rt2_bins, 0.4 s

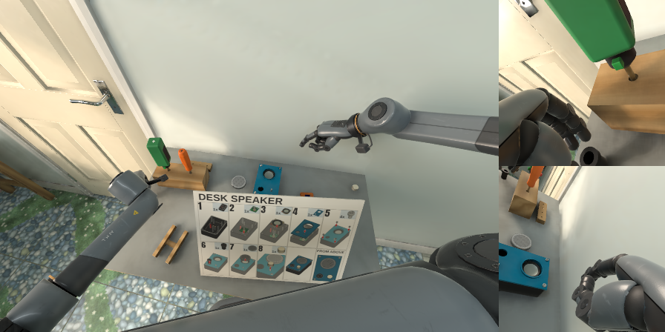R 512 -332 196, 0 0 -100, 77 64 0, 0, tips 35 78 94, 29 110 121, 6 40 64, -13 37 60. L 564 270 50, -1 0 -100, -91 -41 1, 34, tips 17 -22 124, 26 -72 125, 6 -72 124, -13 -40 67. Base. Head -11 54. Camera 121 -15 733, 57 -12 -81, -20 -98 0

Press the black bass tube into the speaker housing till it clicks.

0 128 128 128 128 128 128 255 128 128 128 128 128 128 128 128 128 128 128 128 128 128 119 128 128 128 164 128 128 128 128 128 128 128 128 128 128 128 128 128 128 128 128 128
